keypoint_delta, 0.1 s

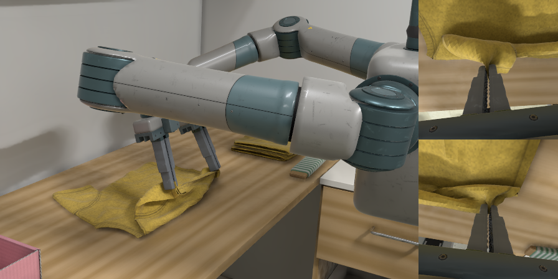R 33 520 1462, 41 90 -17, 39 -1 92, 4. L -74 484 1226, 24 97 -10, 40 0 92, 5. Base. Camera 1372, 1 29 96, 100 -4 0

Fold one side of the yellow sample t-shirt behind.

R519496491482507501486507509 L523497490490502510491501500
